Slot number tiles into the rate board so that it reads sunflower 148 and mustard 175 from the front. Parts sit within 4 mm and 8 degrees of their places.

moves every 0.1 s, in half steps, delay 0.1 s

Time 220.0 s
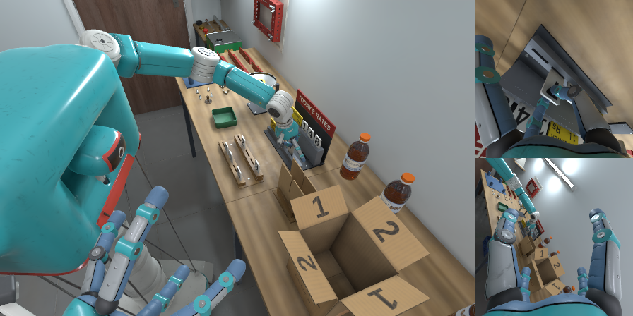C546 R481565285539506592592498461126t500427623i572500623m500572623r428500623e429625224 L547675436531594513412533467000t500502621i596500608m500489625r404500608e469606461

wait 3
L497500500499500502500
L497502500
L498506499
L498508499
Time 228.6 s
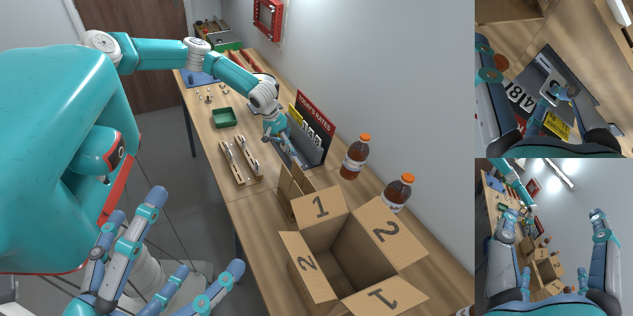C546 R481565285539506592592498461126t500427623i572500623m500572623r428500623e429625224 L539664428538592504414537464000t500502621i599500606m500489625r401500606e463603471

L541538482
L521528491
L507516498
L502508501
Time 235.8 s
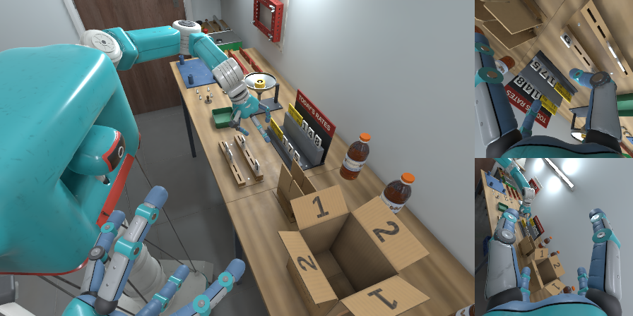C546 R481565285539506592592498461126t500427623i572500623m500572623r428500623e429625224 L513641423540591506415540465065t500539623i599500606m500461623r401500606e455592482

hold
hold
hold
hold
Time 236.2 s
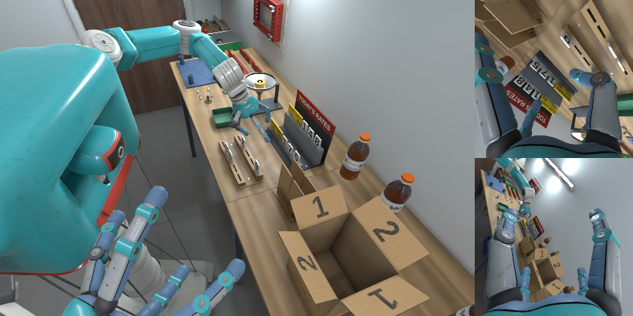C546 R481565285539506592592498461126t500427623i572500623m500572623r428500623e429625224 L513641423540591506415540465065t500539623i599500606m500461623r401500606e455592482

hold
hold
hold
hold
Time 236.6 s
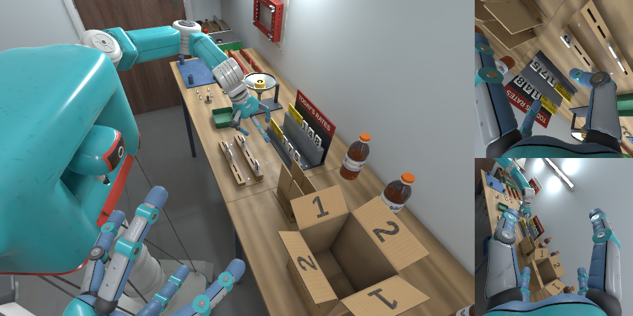C546 R481565285539506592592498461126t500427623i572500623m500572623r428500623e429625224 L513641423540591506415540465065t500539623i599500606m500461623r401500606e455592482

done
